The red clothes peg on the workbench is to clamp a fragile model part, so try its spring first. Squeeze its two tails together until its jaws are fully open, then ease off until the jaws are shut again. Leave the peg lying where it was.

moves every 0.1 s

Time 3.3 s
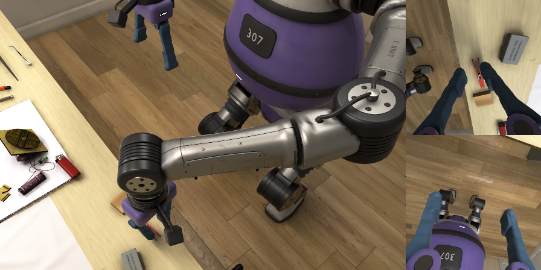C552 R480618394500600500438500578100e447573466 L483661317500600500433500426024e561593327

L502507493499500500500
L503513492
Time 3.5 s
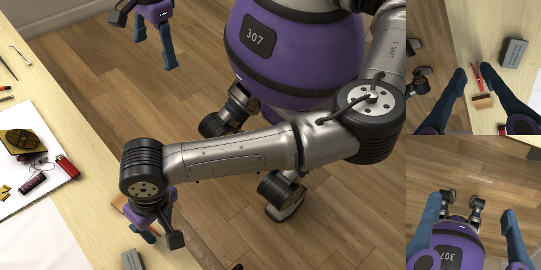C552 R480618394500600500438500578100e447573466 L483663315500600500433500426024e561594327

L502518494
L501517497
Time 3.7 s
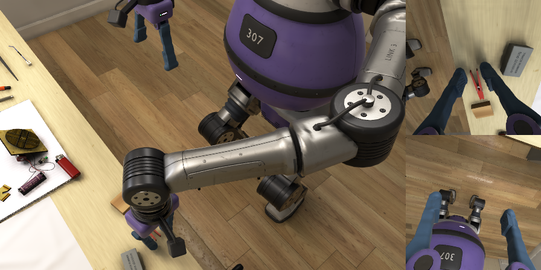C552 R480618394500600500438500578100e447573466 L484667314500600500433500426024e561596327

L500512500
L500506500
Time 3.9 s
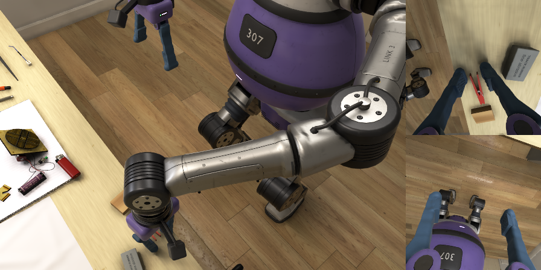C552 R480618394500600500438500578100e447573466 L484669314500600500433500426024e561597327

hold
L500502500
hold
L500502500500500500476
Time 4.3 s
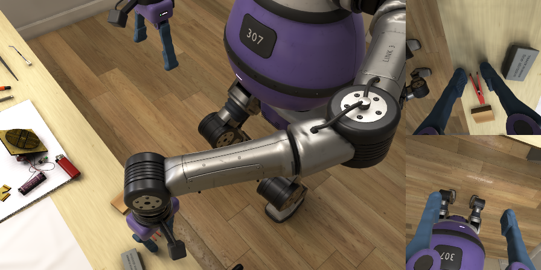C552 R480618394500600500438500578100e447573466 L484669314500600500433500426024e561597327

hold
hold
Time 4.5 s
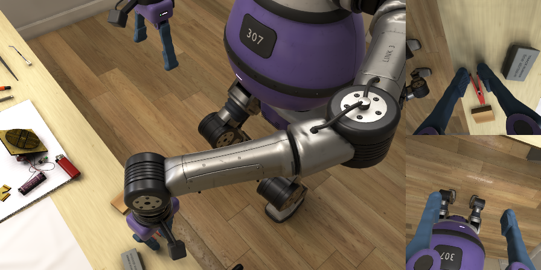C552 R480618394500600500438500578100e447573466 L484669314500600500433500426015e561597327

hold
hold
hold
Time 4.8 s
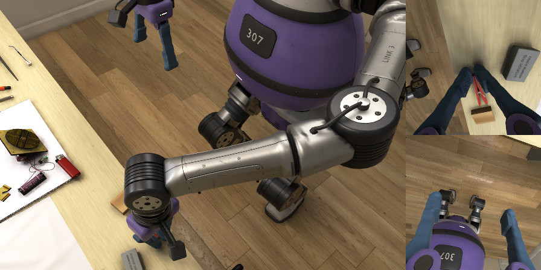C552 R480618394500600500438500578100e447573466 L484670314500600500433500426004e561597327

L500500499500500500511
hold
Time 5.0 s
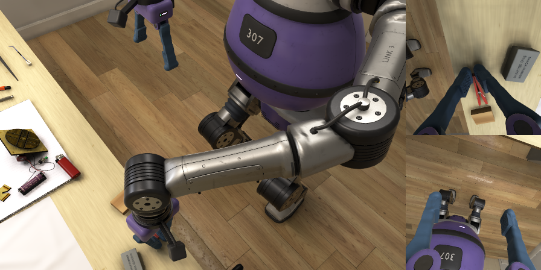C552 R480618394500600500438500578100e447573466 L484670313500600500433500426004e561597327

hold
hold
